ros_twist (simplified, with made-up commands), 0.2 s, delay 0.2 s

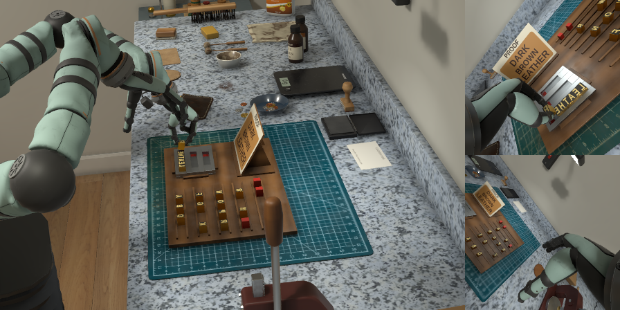R 419 -205 327, 0 0 -100, 100 0 0, 81, tips 13 -10 103, 18 89 104, 3 90 105. L 530 188 67, -20 3 -98, -97 17 20, 4, tips 13 -27 104, 13 -50 105, 6 -38 53. Base. Camera 261 -1457 952, 20 85 -49, 96 -27 -6

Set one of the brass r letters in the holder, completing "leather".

right_twist: {linear: {x: 0.001, y: -0.003, z: -0.001}, angular: {x: 0.00, y: 0.00, z: 0.00}}
right_gripper: {position: 0.081}
right_thumb: {thumb_x: 0.000, thumb_y: 0.000, thumb_z: 0.000}
right_index: {index_x: 0.000, index_y: 0.000, index_z: 0.000}
right_middle: {middle_x: 0.000, middle_y: 0.000, middle_z: 0.000}
left_twist: {linear: {x: 0.001, y: 0.002, z: 0.001}, angular: {x: 0.00, y: 0.00, z: 0.00}}
left_gripper: {position: 0.000}
left_thumb: {thumb_x: 0.000, thumb_y: 0.000, thumb_z: 0.000}
left_index: {index_x: 0.000, index_y: 0.000, index_z: 0.000}
left_middle: {middle_x: 0.000, middle_y: 0.000, middle_z: 0.000}
cmd_vel: {linear: {x: 0.000, y: 0.000}, angular: {z: 0.00}}
